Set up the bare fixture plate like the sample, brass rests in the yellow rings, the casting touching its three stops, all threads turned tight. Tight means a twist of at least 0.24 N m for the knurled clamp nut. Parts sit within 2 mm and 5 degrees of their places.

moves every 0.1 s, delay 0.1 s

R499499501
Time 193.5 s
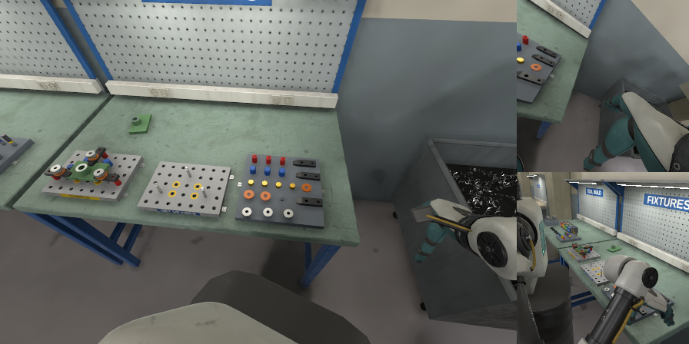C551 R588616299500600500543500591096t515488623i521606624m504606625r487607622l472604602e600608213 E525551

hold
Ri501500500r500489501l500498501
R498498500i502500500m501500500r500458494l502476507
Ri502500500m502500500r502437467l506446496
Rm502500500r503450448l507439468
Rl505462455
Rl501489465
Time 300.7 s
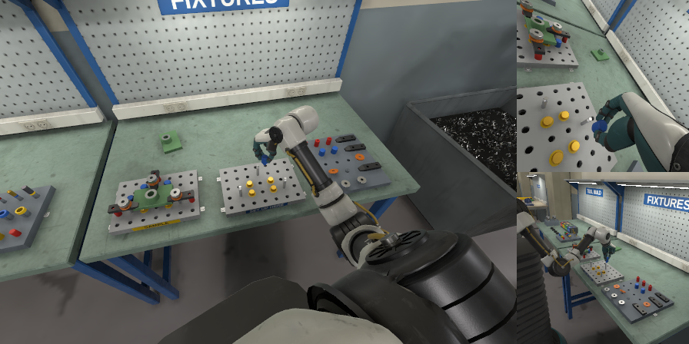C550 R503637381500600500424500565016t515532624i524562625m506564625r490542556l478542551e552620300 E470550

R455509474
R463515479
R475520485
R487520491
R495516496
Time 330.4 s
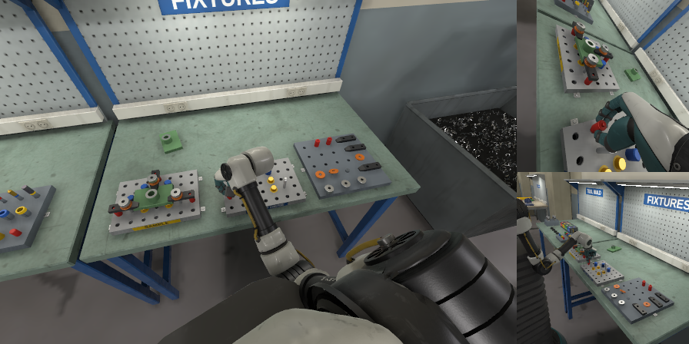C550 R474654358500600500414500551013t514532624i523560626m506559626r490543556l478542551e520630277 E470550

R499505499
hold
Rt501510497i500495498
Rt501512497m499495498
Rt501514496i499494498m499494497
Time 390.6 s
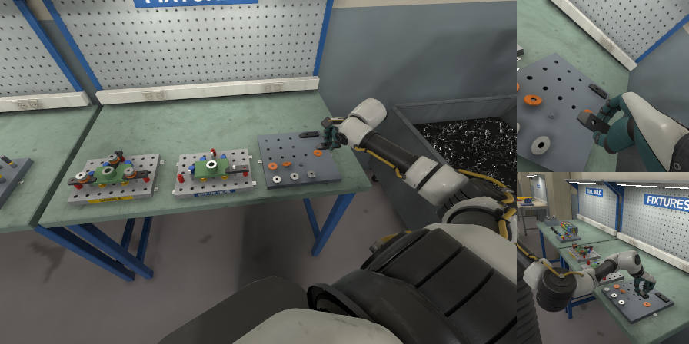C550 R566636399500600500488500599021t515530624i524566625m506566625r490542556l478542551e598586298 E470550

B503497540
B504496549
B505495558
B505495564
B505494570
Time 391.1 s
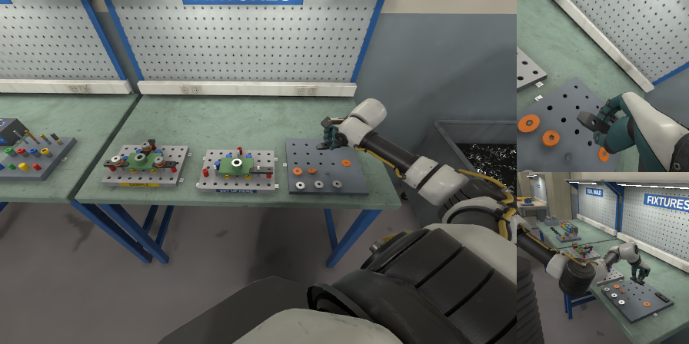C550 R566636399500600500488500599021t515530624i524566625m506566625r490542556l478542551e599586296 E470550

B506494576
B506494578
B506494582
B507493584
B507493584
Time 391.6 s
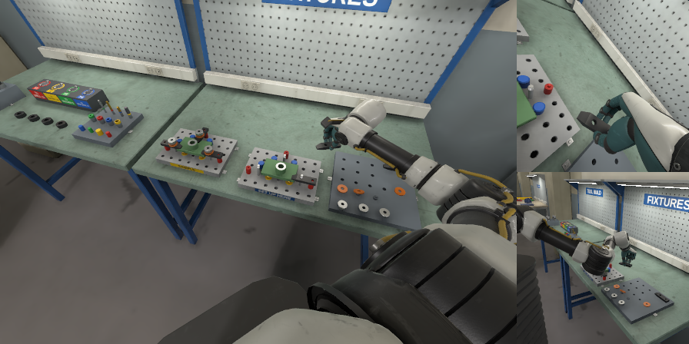C550 R566636399500600500488500599021t515530624i524566625m506566625r490542556l478542551e599586294 E470550

B506493580
B506494577
B506494574
B505495569
B505495562
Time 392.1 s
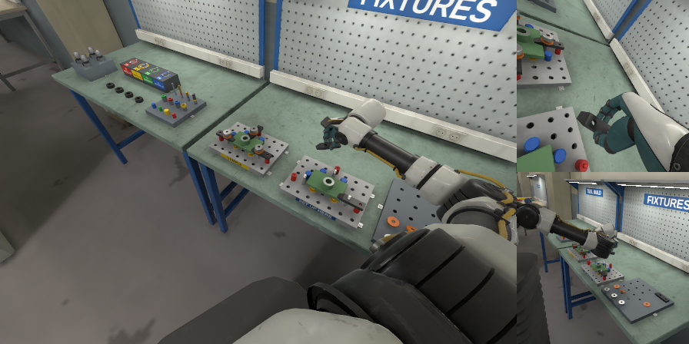C550 R566636398500600500488500599021t515530624i524566625m506566625r490542556l478542551e599586295 E470550

B504496554
B503496545
B502497536
B502498525
B502499515
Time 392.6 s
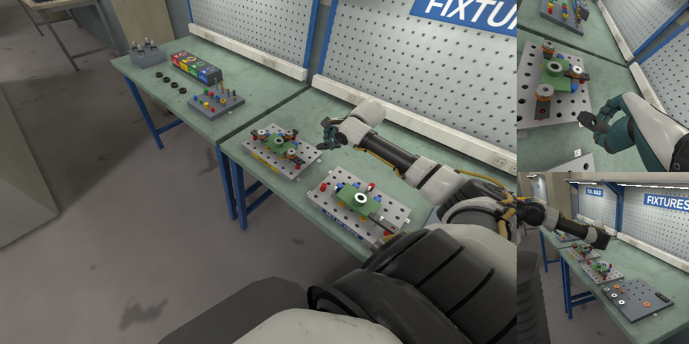C550 R566636398501600500488500599021t515530624i524566625m506566625r490542556l478542551e598586297 E470550

hold
hold
hold
hold
hold
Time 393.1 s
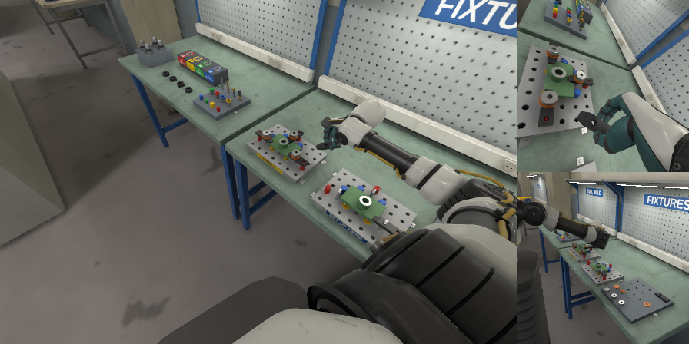C550 R566636399500600500488500599021t515530624i524566625m506566625r490542556l478542551e598586298 E470550

hold
R494498494500490500500
R489498489500479500500
R486498484500471500500
R484498482500468500500
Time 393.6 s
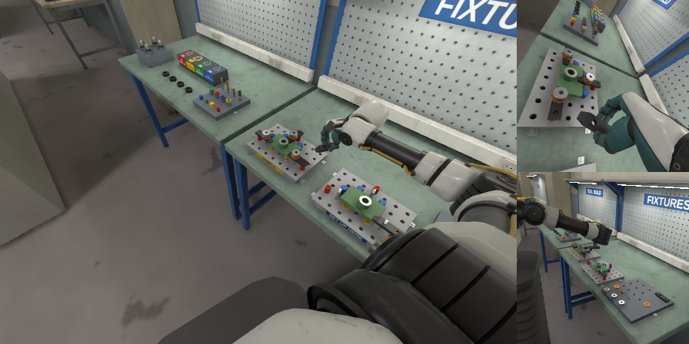C550 R563637396501600500469500595021t515530624i524566625m506566625r490542556l478542551e600580298 E470550

R484498481500466500500
R485498480500466501500
R486499479500465501500
R488499478500466500500
R489499476500465501500
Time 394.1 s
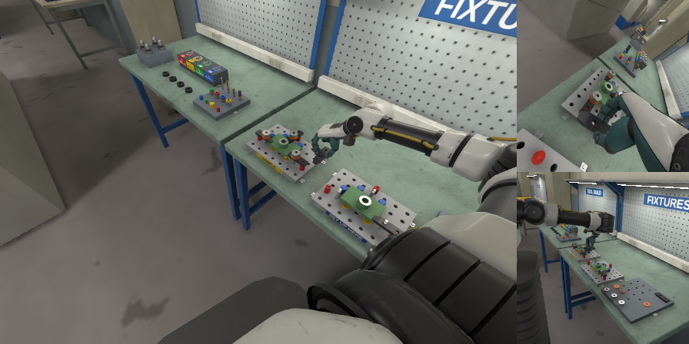C550 R556637386501600500421500561021t515530624i524566625m506566625r490542556l478542551e603566301 E470550

R492498475500466500500
R496499473499465500500
R500499472499465500500
R505499472499466501500
R510499473500466500500
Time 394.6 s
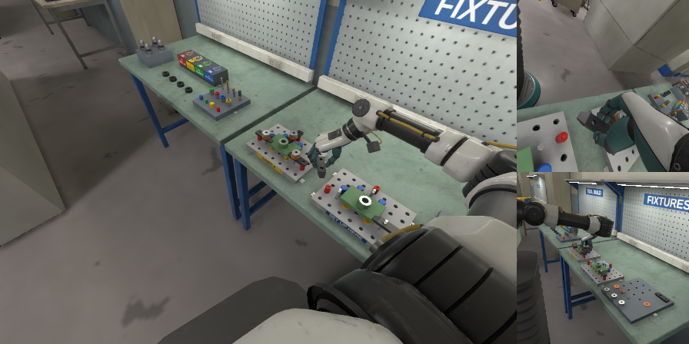C550 R554638374500600501400500505021t515530624i524566625m506566625r490542556l478542551e602571301 E470550

R514499475500465500500
R517500476499465499500
R518500478499466499500
R518501480500468499500i499490497m500490497
R514502485500476500500
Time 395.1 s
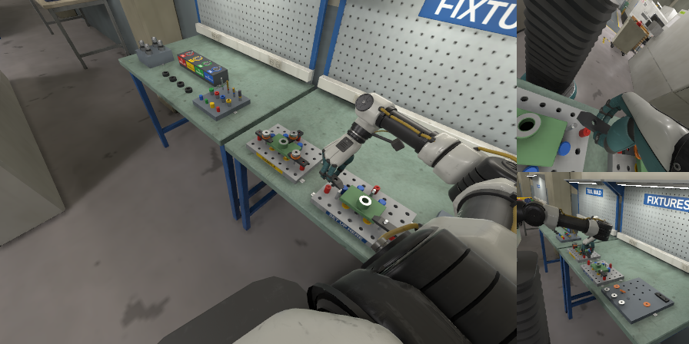C550 R562639362499600501415500447021t515530624i524566625m506566625r490542556l478542551e599576302 E470550

R508505490499485499500
R503507495499493499500
R500507497
R500504499
hold
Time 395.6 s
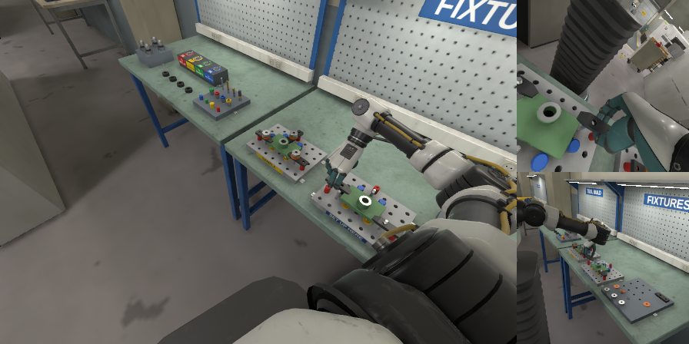C550 R565642359499600500427500432021t515530624i524565625m507566625r490542556l478542551e597581302 E470550

R499498499
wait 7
R498498499
hold
hold
hold
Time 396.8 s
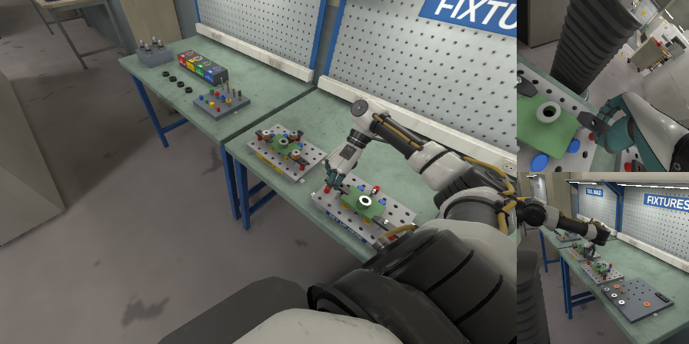C550 R565643359500600500427500432021t515530624i524565625m507566625r490542556l478542551e596582302 E470550

R500501499500501500500
R501504498
R501507498500501500500
R500508498
R499509499
R499509499
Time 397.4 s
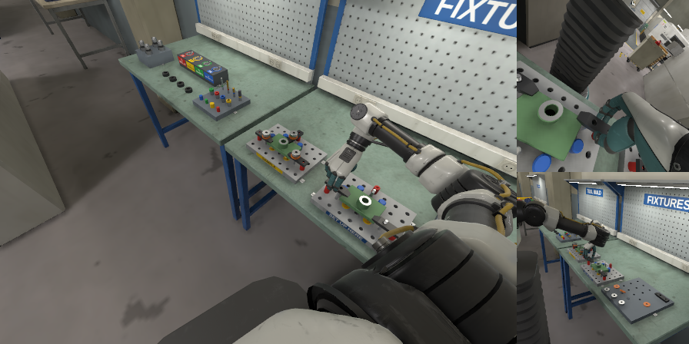C550 R565646359500600500426499433021t515530624i524565625m507566625r490542556l478542551e596584302 E470550

R498508499
R499506499
R499503499
hold
hold
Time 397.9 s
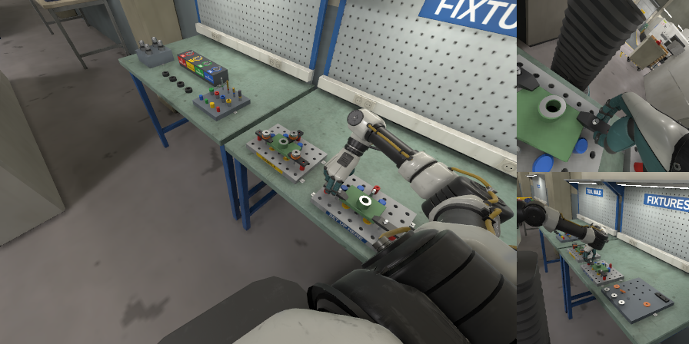C550 R565651359500600500426499433021t515530624i524565625m507566625r490542556l478542551e593588302 E470550

Rt501510497i499495498m499495498
Rt500501500i500499500m500499500
Rt500498500i500502500m500502500
Rt500496500i500504500m500504500
Rt500494500i500507500m500507500r500499502l500499501
Rt500494500i500505500m500505500r500497503l501497503
Rt500496500i500502500r500498506l501498505
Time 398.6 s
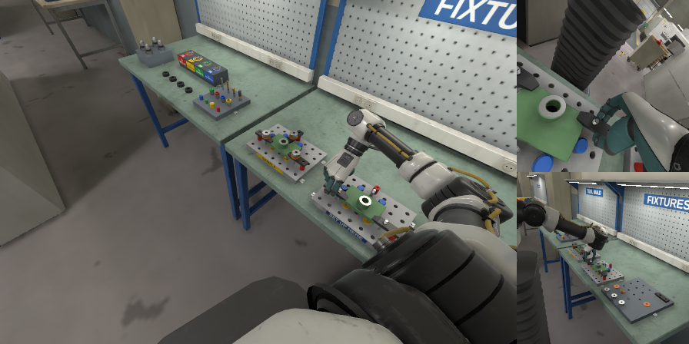C550 R565651359500600500426500433030t515525624i524570625m507570626r490542557l478541551e594588302 E470550

Rr500499504l500499503
R499494499r500500503l500500502
R499485499m499499500r500500502l500501503
R500475499r500500502
R500467499r500500502l500500502
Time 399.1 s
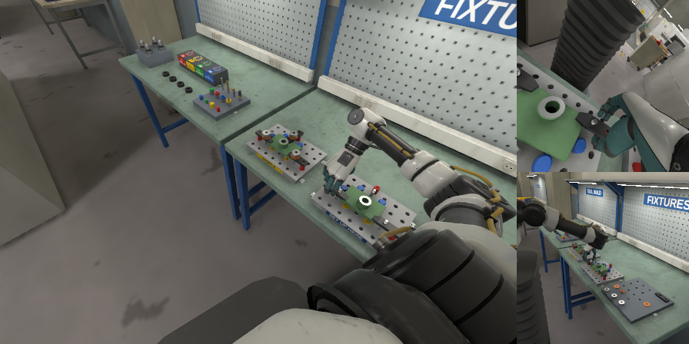C550 R565648359500600500426500433036t515521624i524572625m507573626r490540563l478539556e595586302 E470550

R499466499r500500502l500500501
R499472499r500500502
R499484499l501500501
R499493499
R499497499
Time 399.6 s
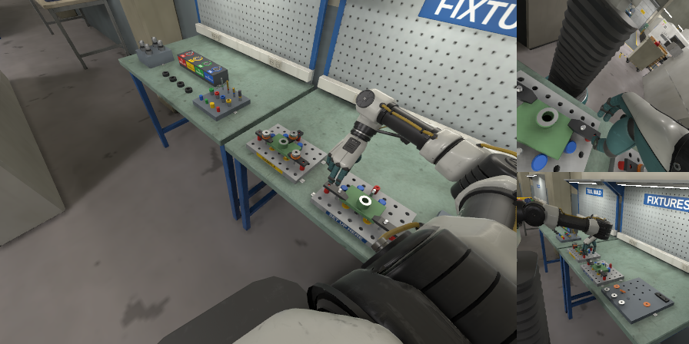C550 R565635359500600500426500433036t515521624i524572625m506572626r490540566l478540559e600574303 E470550

hold
hold
B500500497
B500500489
B500500478
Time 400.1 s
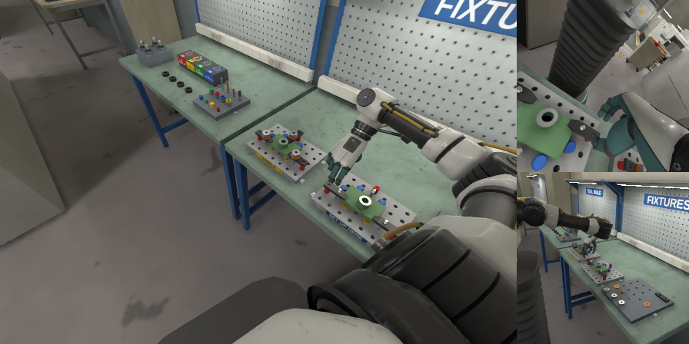C550 R565635359500600500426500433036t515521624i524572625m506572626r490540566l479540559e600574303 E470550

B500500466
B500500455
B500500445
B500500436
B500499429
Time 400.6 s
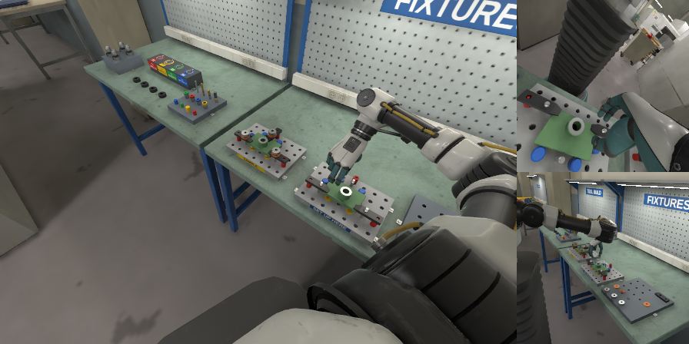C550 R565635359500600500426500433036t515521624i524572625m506572626r490540566l479540559e600574303 E470550

B500499424
B500500420
B500500419
B500500419
B500500422
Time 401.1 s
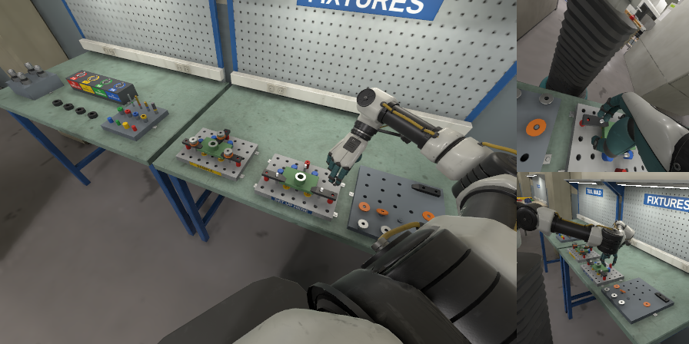C550 R565635359500600500426499433036t515521624i524572625m506572626r490540566l479540559e600574303 E470550

B500500426
B500499433
B500499439
B500500449
B500500459
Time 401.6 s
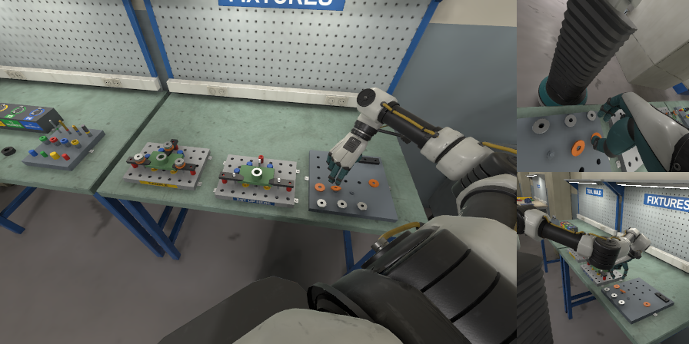C550 R565635359499600500426500433036t515521624i524572625m506572626r490540566l479540559e600574303 E470550

B500500471
B500500482
hold
hold
hold
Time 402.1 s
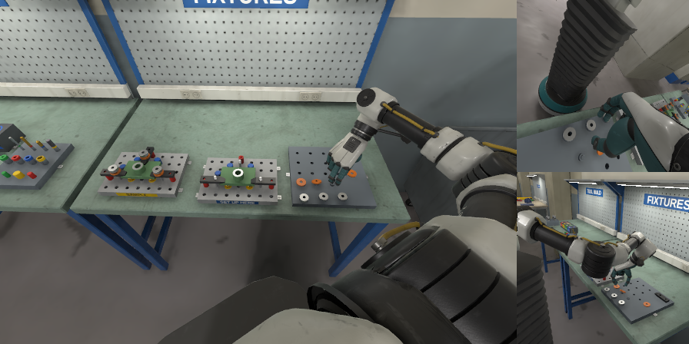C550 R565635359500600500426500433036t515521624i524572625m506572626r490540566l479540559e600574303 E470550

hold
hold
R503498506500509500500
R507499514500519500500
R511500521500527500500
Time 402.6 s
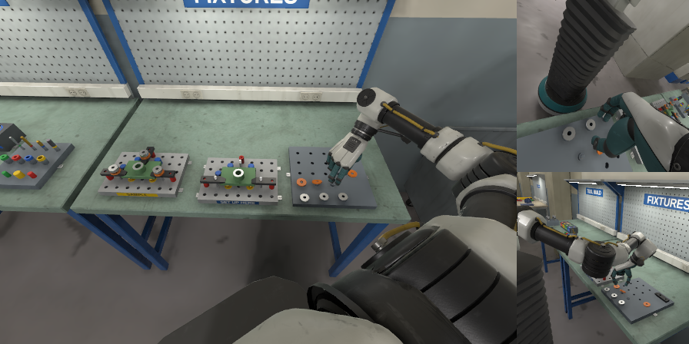C550 R565635360500600500423500436036t515521624i524572625m506572626r490540566l479540559e600573303 E470550

R512500525500531500500
R513500526500533500500
R513500526501533500500
R513500526501533499500
R513500526500533499500
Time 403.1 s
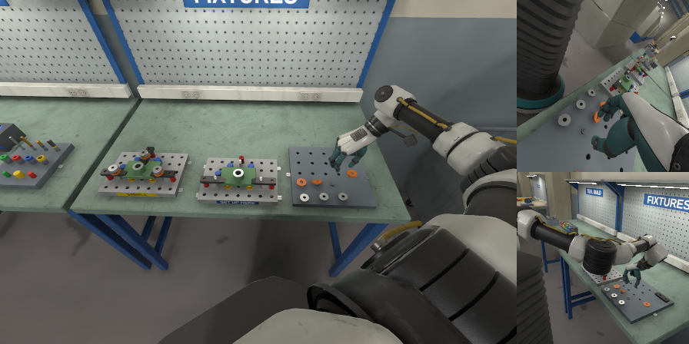C550 R572636372499600499401499484036t515521624i524572625m506572626r490540566l479540559e601569303 E470550

R512500526500533500500
R512500526501533500500
R512500526501534499500
R513500526501534499500
R513500526501533500500
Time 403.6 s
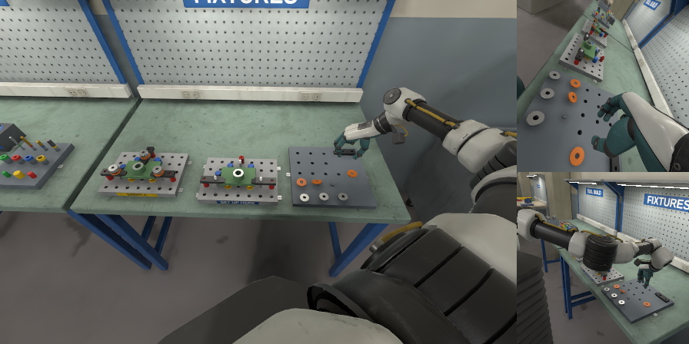C550 R579637387500600499409500542036t515521624i524572625m506572626r490540566l479540559e602566302 E470550

R512501526501533500500
R511502526500533500500
R511503526500533499500
R511505526500533499500
R511507525501533499500
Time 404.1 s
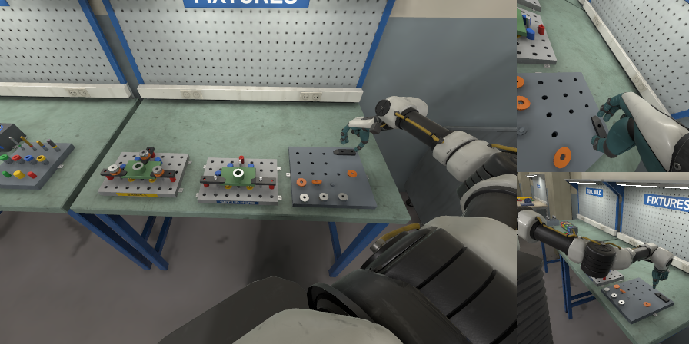C550 R586638401499600499449500586036t515521624i524572625m506572626r490540566l479540559e600574302 E470550

R509512522501533499500
R508515518500531499500
R504515511500523499500
R501513505500515499500
R499511500
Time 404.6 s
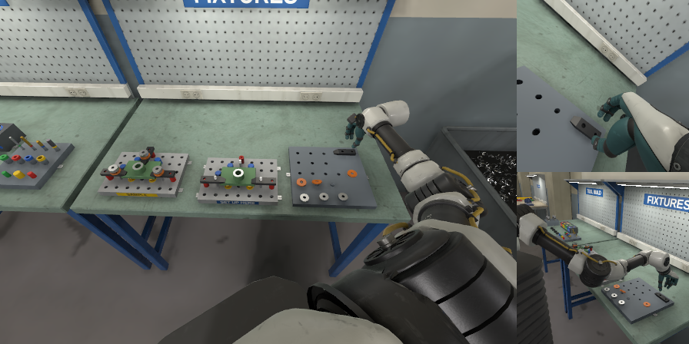C550 R592645411499600500499500600036t515521624i524572625m506572626r490540566l479540559e587592306 E470550

R499508498500502499500
R499504498
hold
hold
hold
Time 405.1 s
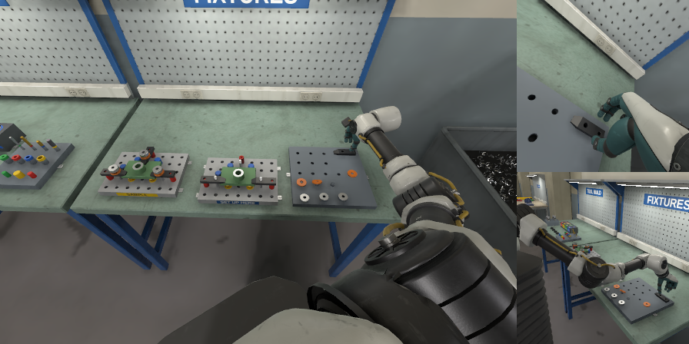C550 R592649412500600500505500600036t515521624i524572625m506572626r490540566l479540559e584595307 E470550

R499505499
R498512499
R498517498500501500500
R498518498t500504500i500495500m500495500
R499514499
R499510499t500504500
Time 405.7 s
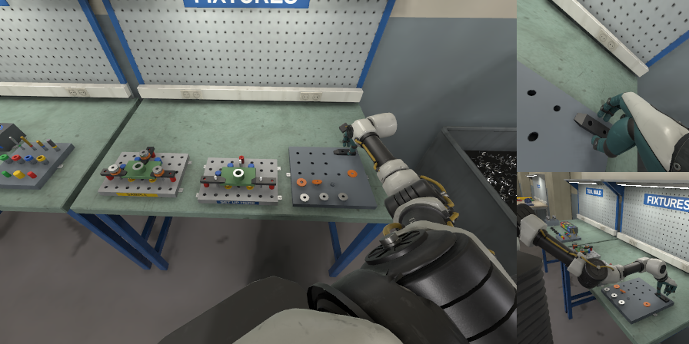C550 R592656412500600500506500600034t515522624i524571625m506571626r490540566l479540559e580598308 E470550

Rm500498499
Rt500506499i499497499m500496498r500501498l500500499
R499498498t501511498i499495499m500494498r500500497l500500497
Rt501513497i499493499m500493498r500500497
Rt502518495i499491498m500491497r500500497l501500498
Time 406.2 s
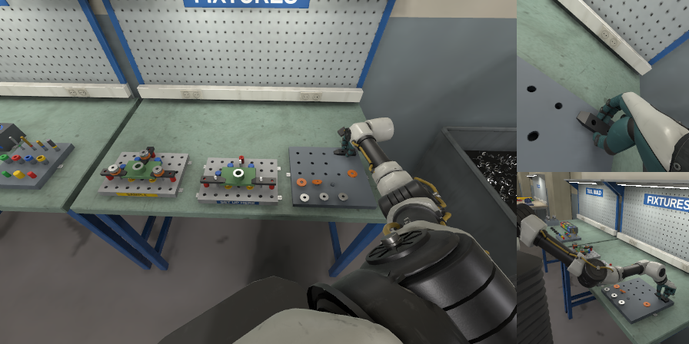C550 R592659412500600500506500600023t515528624i523566625m506566625r490540564l479540558e578599308 E470550

Rr500500497l501501498
Rt501519494i499490497m500490497r500500497l501501498
Rm499489497r500500497l500500498
Rr500500497l500500498
Rl500500498
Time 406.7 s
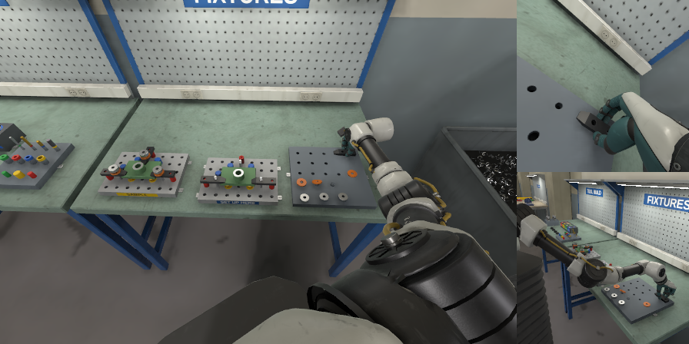C550 R592659412500600500506500600021t515529624i524565625m506564625r490540559l479540554e578599308 E470550

R499497498
R499490498500498500500m500490496r499501499l500501498
R498480498500495500500
R492465498501489500500
R483456496500484500500t501520494r500501499
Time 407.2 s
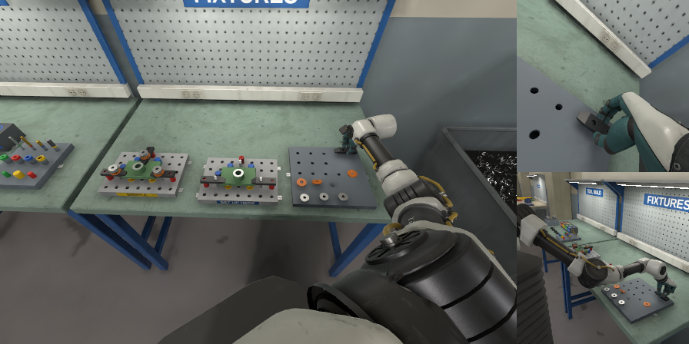C550 R591655411500600500501500600021t515528624i524565625m506564625r490541557l478541551e580598307 E470550

R470457493500480500500
R458466491500479500500
R449479489500479500500r500502499
R445488490500479500500
R444495490499479501500
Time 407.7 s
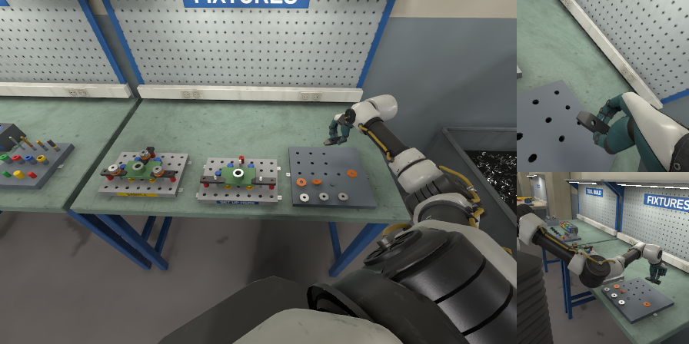C550 R573639408501600500467500594021t515529624i524565625m506564625r490542556l478541551e588591306 E470550

R445496490500479501500
R445497489500480501500
R444498489500479500500
R444497490500479500500
R445497490500480500500
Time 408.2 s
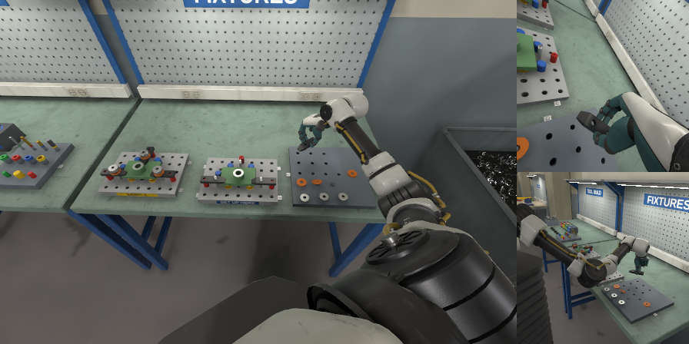C550 R544639404500600500435500576021t515529624i524565625m506564625r490543556l478541551e578600308 E470550

R445498489500480500500
R444498489500479501500
R444498489500479501500
R445497489500480500500
R445497489500480500500
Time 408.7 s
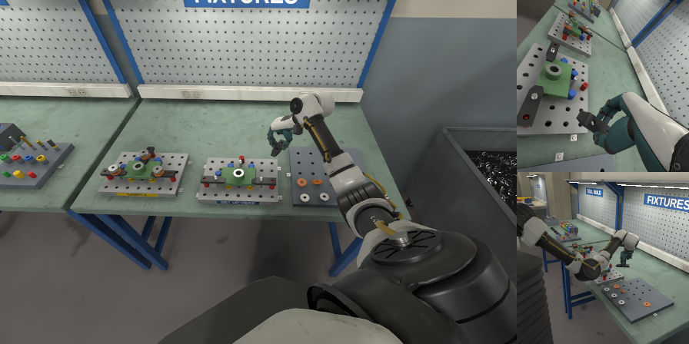C550 R516639399500600500412500547021t515529624i524565625m506564625r490543556l478541551e558607314 E470550

R446497489500480500500
R447498489500480500500
R451498490500481500500
R460498492500485500500
R470499493500489500500
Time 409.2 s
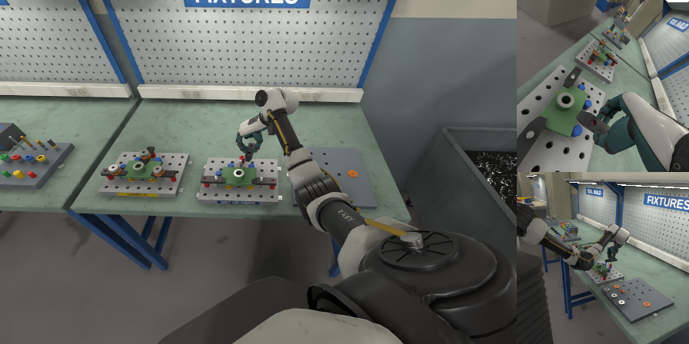C550 R490639395500600500401500514021t515529624i524565625m506564625r490543556l478541551e534607318 E470550

R482501495500493500500
R491504497
R497506498500499500500
R499506498
R499503499
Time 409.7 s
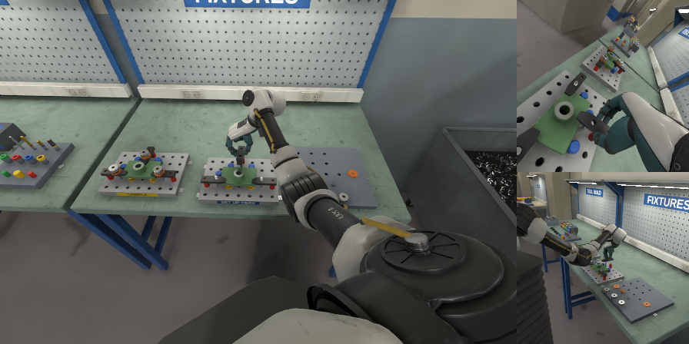C550 R483642394500600500400500505021t515529624i524565625m506564625r490543556l478541551e526605320 E470550

hold
hold
R500497498
hold
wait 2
R500501499500498500500
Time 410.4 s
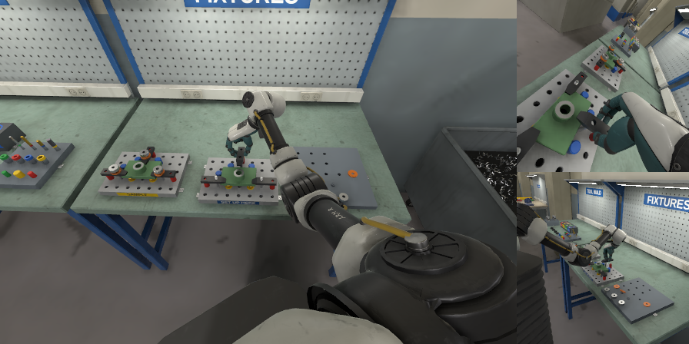C550 R483643394500600500400500506021t515529624i524565625m506564625r490543556l478541551e526605319 E470550

R500505499500497500500
R500507498
R500507498
R500508498
R500509499
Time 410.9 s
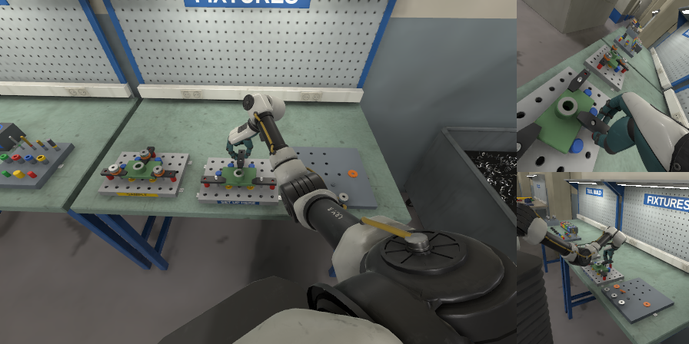C550 R484647394500600500400500503021t515529624i524565625m506564625r490543556l478541551e525605319 E470550

R500508499
R500506498
R499502498
hold
hold
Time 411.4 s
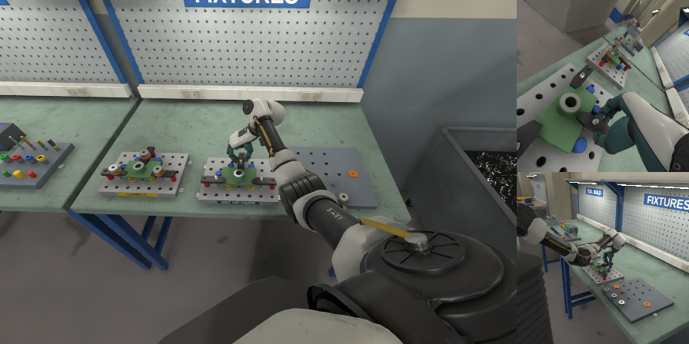C550 R484651394500600500400500503021t515529624i524565625m506564625r490543556l478541551e525605319 E470550

hold
R500499499t501510498i499496499m500494498
Rt499500500i500499500m500499500
Rt500498500i500502500m500502500
Rt500496500i500504500m500505500
Rt500495500i500507500m500508500r500499502l500499501
Rr500497503l501497503
Ri500503500m500503500r500499505l500498505
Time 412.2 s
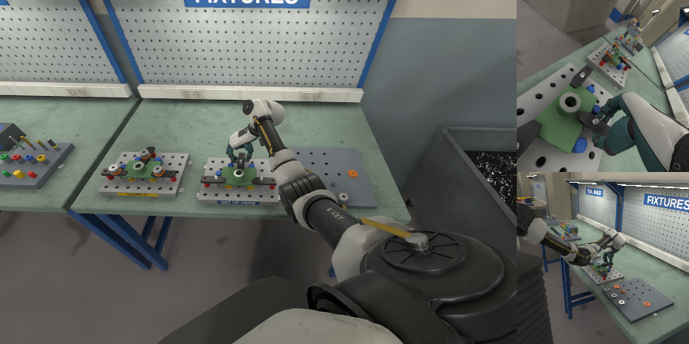C550 R484651394500600500400500503030t515524624i524569625m506569625r490543556l478541551e525605319 E470550

Rr500499503
R500494498t500495500i500505500m500505500r500500502l500500502
R500486498t500495500r500500502l501500502
R506479497500505500500r500500502
R516475493500513500500t500498500r500500502
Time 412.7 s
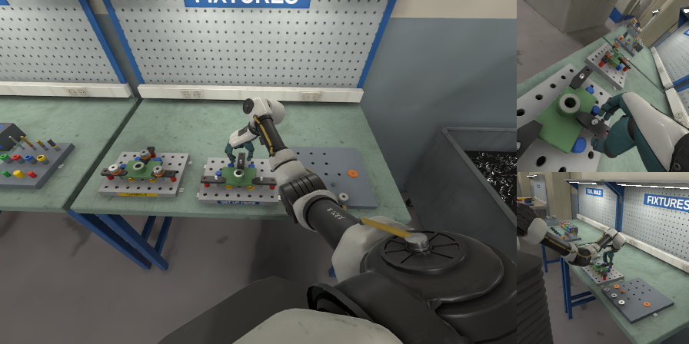C550 R484649394500600500400500503043t515518624i524576625m506576626r490541561l478539556e525605319 E470550

R528480488500522500500r500500502l500500502
R538487484500529500500r500500502
R543494482500532500500r500500502
R545497481500533500500l500500501
R543498482500532500500r500499501
